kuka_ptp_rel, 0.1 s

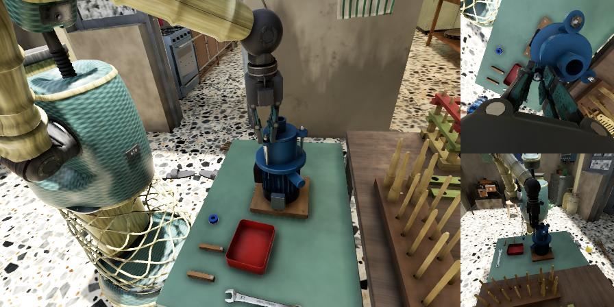R joints 151 5 34 97 -22 -63 104, 695 26 269, -1 0 -100, 90 44 -1, 18. Torso joints 444. Camera 891 -493 597, -42 71 -57, 89 43 -13

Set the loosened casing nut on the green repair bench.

PTP_REL {A1 0.69, A2 -1.16, A3 -1.52, A4 0.01, A5 2.32, A6 0.52, A7 4.89}
GRIP(0.0)
